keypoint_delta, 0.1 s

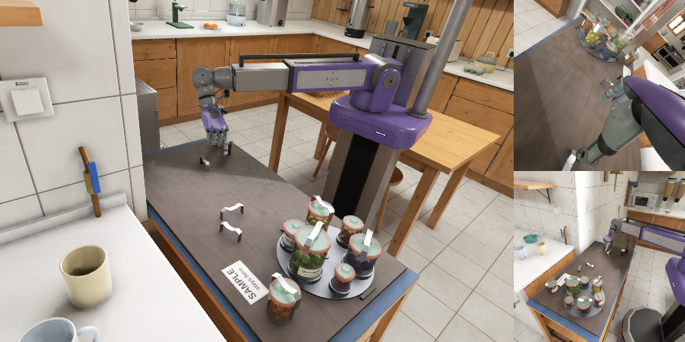R -71 540 976, 1 100 0, 52 0 -85, 59, tips 15 -6 122, 16 100 119, 6 36 87, -8 32 79, -18 33 70. Base. Camera 674, 6 54 84, 99 -11 0

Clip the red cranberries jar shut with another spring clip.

R463516529502499497497500505t500500500m500500500r500500500l500500501
